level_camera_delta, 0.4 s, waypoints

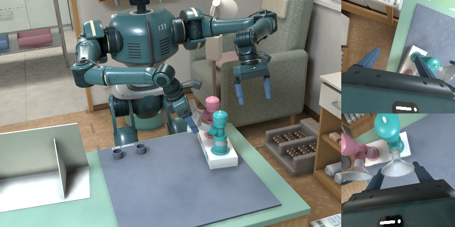R 34 721 1309, 42 91 5, 10 1 -99, 79. L 255 660 1355, 12 93 -34, -94 -1 -35, 96. Base. Camera 1673, -3 46 89, 100 6 0

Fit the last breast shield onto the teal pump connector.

R507507500501500496488
